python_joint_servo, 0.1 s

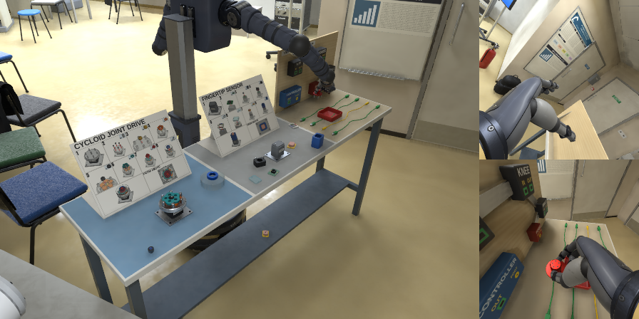R joints 11 78 -49 82 -21 23 135, 467 -454 156, 9 58 -81, 99 -15 0, 11, tips 15 29 124, 15 65 126, 7 45 63, -10 43 56, -22 42 50. L joints -9 32 8 138 58 -36 70, 465 166 463, 35 -93 -7, -94 -35 -6, 96, tips 15 12 123, 21 -106 124, 4 -106 125, -13 -107 122, -28 -104 102. Torso joints 936. Base. Camera -1200 -1446 963, 60 57 -56, 69 -72 1
right.servo_j([0.193, 1.368, -0.849, 1.423, -0.369, 0.394, 2.356])
right.gripper.move(0.011)
right.move_thumb(0.015, 0.029, 0.124)
right.move_index(0.015, 0.065, 0.126)
right.move_middle(0.007, 0.045, 0.063)
right.move_ring(-0.010, 0.043, 0.056)
right.move_little(-0.022, 0.042, 0.050)
left.servo_j([-0.165, 0.554, 0.135, 2.403, 1.010, -0.635, 1.227])
left.gripper.move(0.096)
left.move_thumb(0.015, 0.012, 0.123)
left.move_index(0.021, -0.106, 0.124)
left.move_middle(0.004, -0.106, 0.125)
left.move_ring(-0.013, -0.107, 0.122)
left.move_little(-0.028, -0.104, 0.102)
torso.move(0.936)
base.move(0.000, 0.000, 0.000)

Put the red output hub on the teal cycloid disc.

right.servo_j([0.195, 1.367, -0.850, 1.422, -0.371, 0.394, 2.357])
right.gripper.move(0.000)
right.move_thumb(0.015, 0.038, 0.122)
right.move_index(0.016, 0.056, 0.123)
right.move_middle(0.007, 0.044, 0.063)
right.move_ring(-0.011, 0.043, 0.056)
right.move_little(-0.021, 0.041, 0.051)
left.servo_j([-0.164, 0.552, 0.134, 2.402, 1.008, -0.636, 1.229])
base.move(-0.051, 0.000, -0.017)
